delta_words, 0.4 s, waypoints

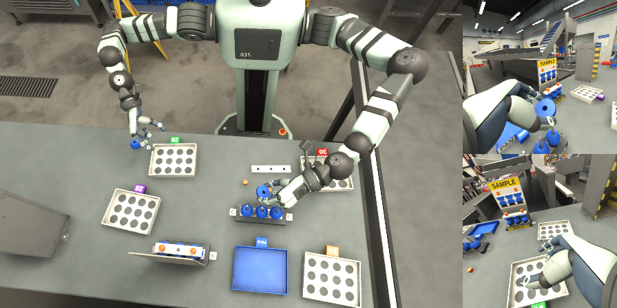R -271 750 422, 76 58 -29, -49 23 -84, 39, tips 13 3 104, 12 74 105, 6 36 63, -8 34 56. L 57 707 223, -75 63 20, 45 25 86, 22, tips 13 -14 104, 13 -60 105, 5 -38 52, -8 -36 47. Base. Camera 1771, -4 90 43, 100 4 0

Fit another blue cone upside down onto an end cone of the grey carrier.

R left 74 down 51 away 32 tipaway 3 cw 1 tipleft 17 open 1t500500500i500500500m500500499r500500500 L left 2 down 37 near 17 tipaway 1 ccw 3 tipright 18 close 14t502489498i501513498m500500500r500501500 B500500500
